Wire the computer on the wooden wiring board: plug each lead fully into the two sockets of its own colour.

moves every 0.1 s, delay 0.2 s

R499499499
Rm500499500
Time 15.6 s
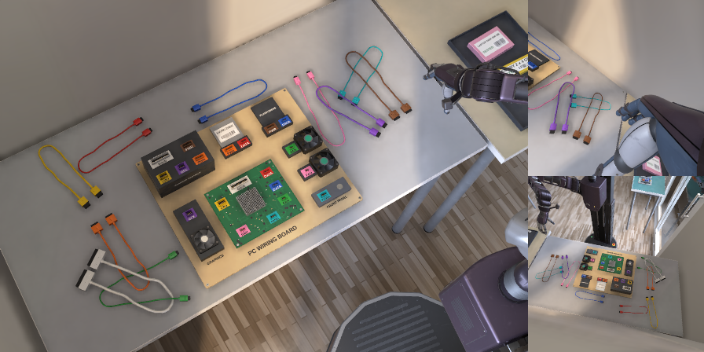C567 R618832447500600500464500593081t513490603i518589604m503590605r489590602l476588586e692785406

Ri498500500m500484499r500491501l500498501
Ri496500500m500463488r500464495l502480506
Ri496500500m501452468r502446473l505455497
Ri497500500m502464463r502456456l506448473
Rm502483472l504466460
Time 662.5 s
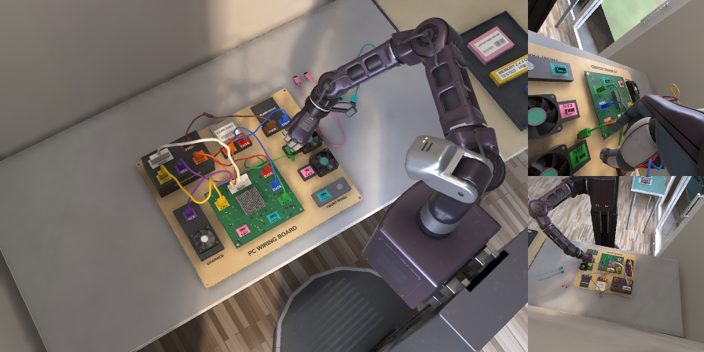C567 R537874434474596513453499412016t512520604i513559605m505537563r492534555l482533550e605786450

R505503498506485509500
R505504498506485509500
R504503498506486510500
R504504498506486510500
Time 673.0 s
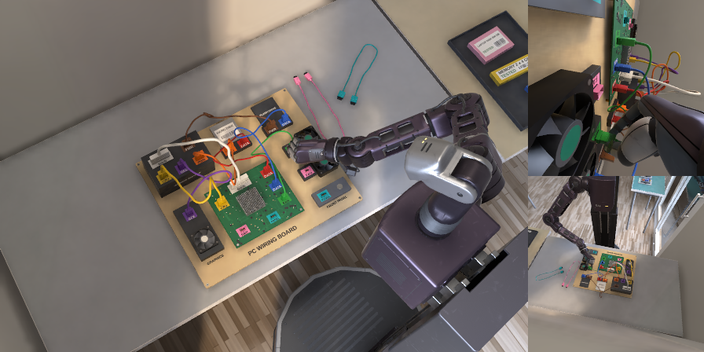C567 R536886438455557569413490451001t511529603i514549606m506537553r491536547l482535542e634832432

R500499498
hold
R500499499
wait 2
Rt503532483
Rt503531484i506469482
Rt501516494i503484493
Rt501500500i500501500
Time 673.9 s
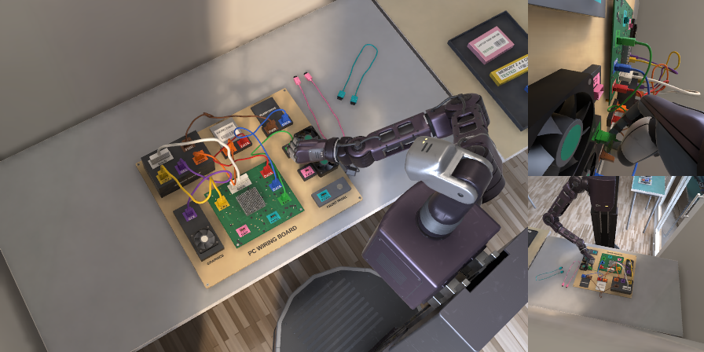C567 R536886438455557568413490451001t511529604i514549606m506537553r491536547l482535542e634832432

Rt500498500i499502500
Rt499496500i498504500
Rt500489500i499511499m500499503r500499502l500499502
Rt501489500i499512499m500497504r500499503
Rt501493500i499507499m500499506r500498506l501498505
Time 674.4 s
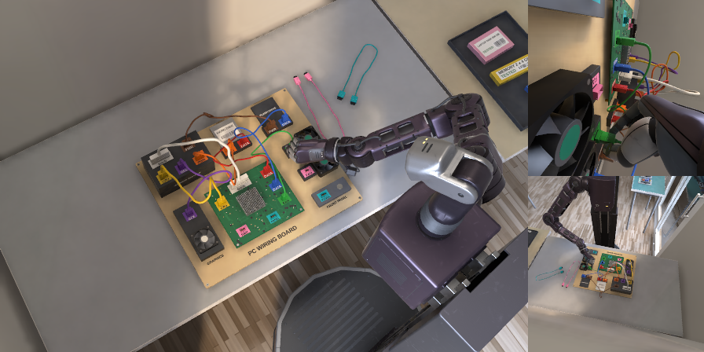C567 R536886438455557569413490451009t511524604i514554606m506537553r491536547l481535543e634832432

Rt501498500m500500505r500500504l500499503
R502498495i500499500m500501505r500500503l501498503
R507494488r500500502l501499502
R511489481l501499502
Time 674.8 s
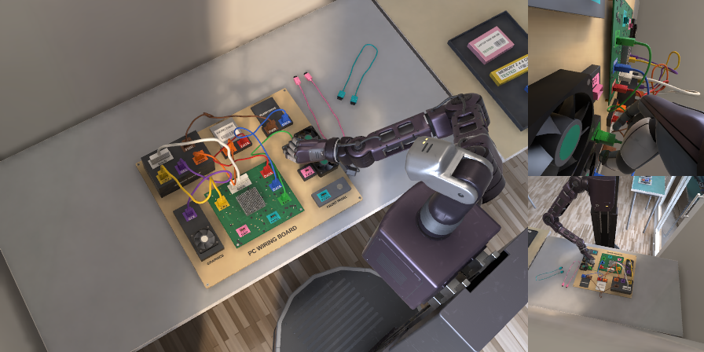C567 R536886437455557569413490451019t512517604i513562605m506536560r491534552l482533547e634832432

R514485477r500500502
R513479479r500500502l500500501
R510472484
R505472490
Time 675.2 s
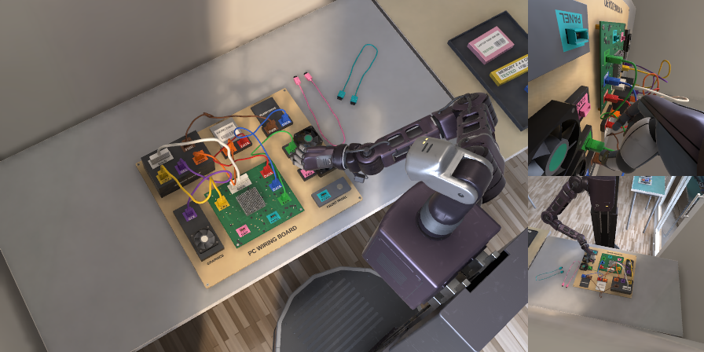C567 R541881430455557569413490451019t512517604i513561605m506536562r492534554l482532549e638831431

R502479494m500500501l500501501
R500487497
hold
hold
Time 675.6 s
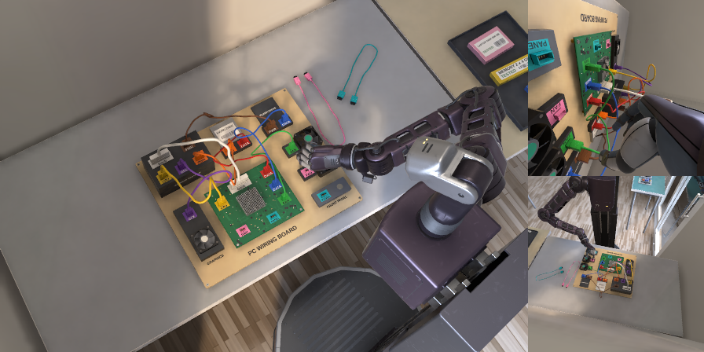C567 R543870426455557569413490451019t512517604i513561605m506536562r492534555l482533550e641826433

hold
hold
R500486499t500504500i500496500
R500470499500501501500e501485509
R499457502498507505500i500496500e501486508
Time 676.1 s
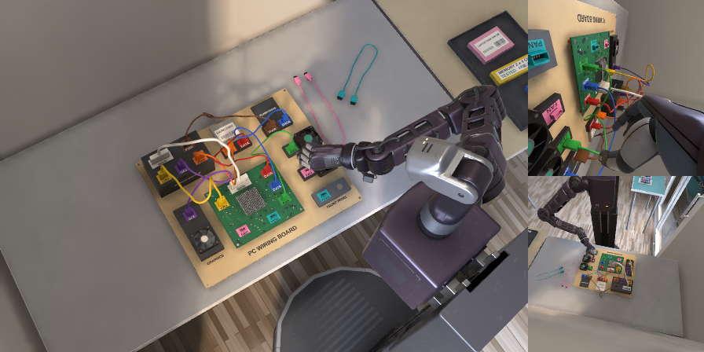C567 R543870426455557569413490451019t512517604i513561605m506536563r492534555l482533550e641826433

R498452505495514510500t500503500i500497500m500500499e500494503
R499460508493518515500t500501500i500499500m500501500e500503498
R499472511493520517500t500503500i500497500m500500499
R499483515492520518500t500499500i500501500m499500500
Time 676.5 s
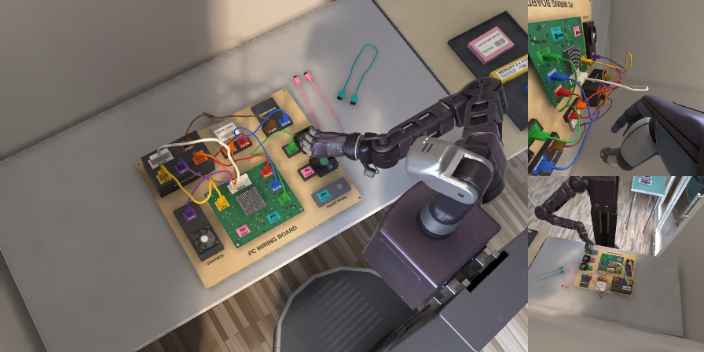C567 R543851428459556572409476467012t513522604i513556605m506536562r492534555l482533550e641822436

R499489516491520519500t500503499i500496499l500500499
R499494517491520519500t500499500i500501500m500500501l501500500
R499497518491519519500
R499499519491518519500
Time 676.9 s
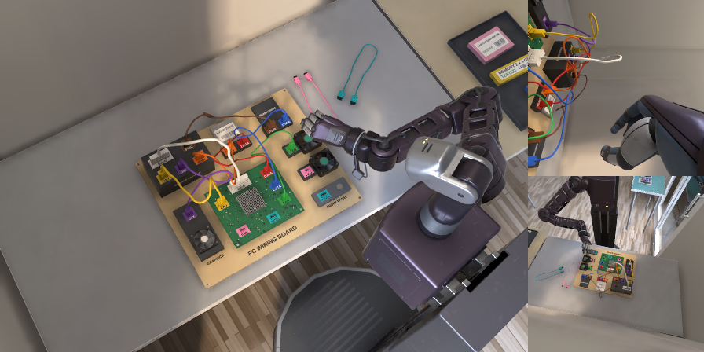C567 R544845434465556575412453494010t513523604i513555605m505536562r492534555l482533550e641827433

R499499519490518519500e495522483
R499499520489518519500e494527477
R500500520489517519500e493530472
R500500520490517519500e490531469
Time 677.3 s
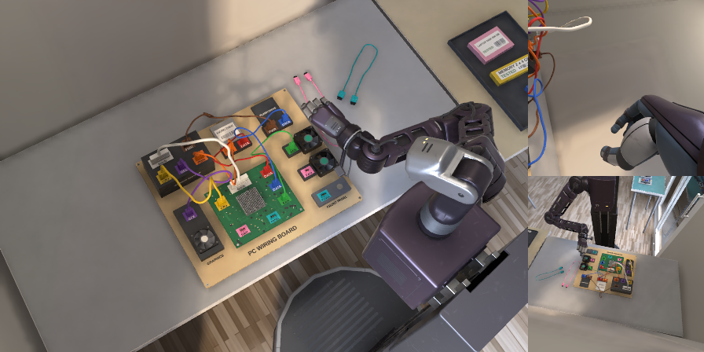C567 R543845443469558575430433524012t513522604i513556605m505536563r492534555l483533550e638835428

R500499520490517519500e485530468
R500499521489518519500e480529466
R499499521489517519500e475527465
R499500520490517519500e470525464
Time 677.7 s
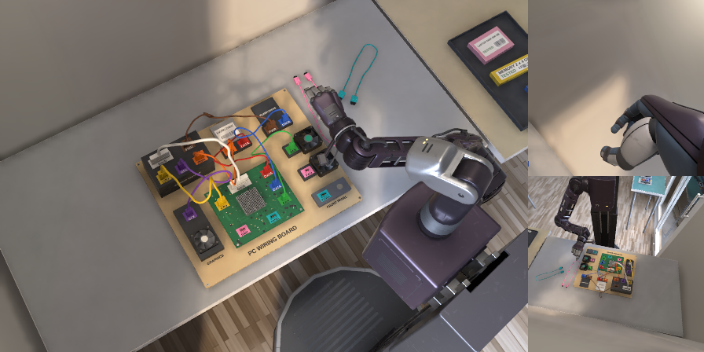C567 R544845451471562573460423550012t513522604i513556605m505536563r492534555l483533550e634848415

R499499520490518519500e464521464
R500499521489518519500e459517465
R499499521489518519500e458510474
R499499520489518519500
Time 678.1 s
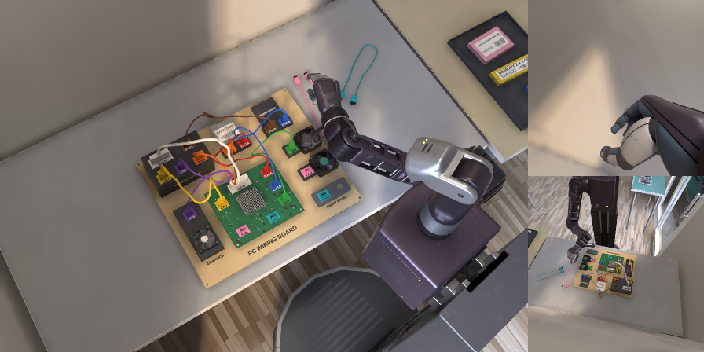C567 R544845462471566569501428569012t513522604i513556605m505536563r492534555l483533550e617859397

R499498521490518519500
R499499520489518518500
R499499519489519517500
R499500519489519516500e464489507
